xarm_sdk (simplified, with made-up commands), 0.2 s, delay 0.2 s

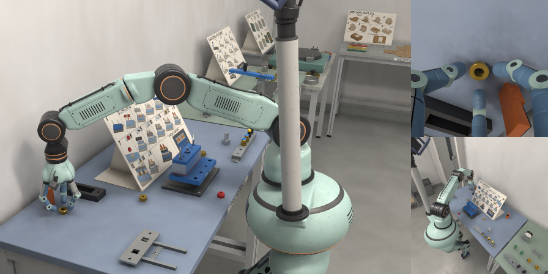R 561 336 32, -1 0 -100, 100 -1 -1, 37, tips 0 -27 146, 23 13 146, -23 13 147. Base. Camera -201 1256 768, 30 -86 -41, -94 -34 3
arm.set_servo_cartesian([560.8, 336.2, 32.1, -179.6, 0.2, 89.5])
arm.set_gripper_position(219)
arm.move_thumb(0.0, -26.5, 146.5)
arm.move_index(22.9, 13.2, 146.3)
arm.move_middle(-22.6, 12.8, 146.8)
base.move(0.0, 0.0, 0.0)

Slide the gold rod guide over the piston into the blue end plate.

arm.set_servo_cartesian([559.1, 337.4, 18.9, -179.7, 0.1, 89.6])
arm.set_gripper_position(222)
arm.move_thumb(0.0, -26.3, 146.3)
arm.move_index(22.5, 13.3, 146.0)
arm.move_middle(-22.8, 13.0, 146.4)
base.move(-0.1, 0.2, 0.0)
